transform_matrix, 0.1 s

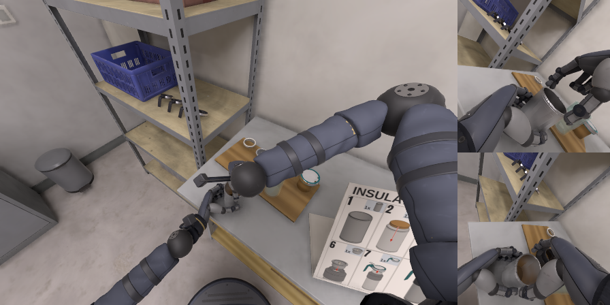R 429 -38 121, 0 0 -100, 100 0 0, 77, tips 15 1 125, 24 92 126, 6 94 125, -10 40 64, -21 40 58. L 427 -32 50, 25 -95 -19, -97 -26 0, 67, tips 15 -7 124, 21 -88 126, 4 -89 125, -13 -87 122, -27 -86 109. Camera 129 -4 617, 67 -3 -74, -5 -100 0
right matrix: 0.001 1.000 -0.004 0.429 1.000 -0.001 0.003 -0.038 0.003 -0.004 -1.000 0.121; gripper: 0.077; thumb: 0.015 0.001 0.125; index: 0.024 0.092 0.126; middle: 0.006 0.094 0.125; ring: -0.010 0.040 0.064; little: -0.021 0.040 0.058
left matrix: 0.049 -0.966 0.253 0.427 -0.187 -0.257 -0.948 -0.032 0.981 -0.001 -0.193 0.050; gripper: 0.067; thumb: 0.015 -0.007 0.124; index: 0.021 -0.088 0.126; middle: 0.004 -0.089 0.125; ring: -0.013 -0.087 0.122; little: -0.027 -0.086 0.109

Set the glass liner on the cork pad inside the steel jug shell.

right matrix: 0.001 1.000 -0.004 0.430 1.000 -0.001 0.003 -0.039 0.003 -0.004 -1.000 0.125; gripper: 0.078; middle: 0.006 0.093 0.125; ring: -0.010 0.040 0.065; little: -0.021 0.039 0.059
left matrix: 0.050 -0.966 0.253 0.428 -0.186 -0.258 -0.948 -0.032 0.981 0.000 -0.193 0.050; gripper: 0.052; thumb: 0.015 -0.010 0.124; index: 0.021 -0.087 0.126; middle: 0.004 -0.088 0.125; ring: -0.012 -0.086 0.122; little: -0.028 -0.086 0.109
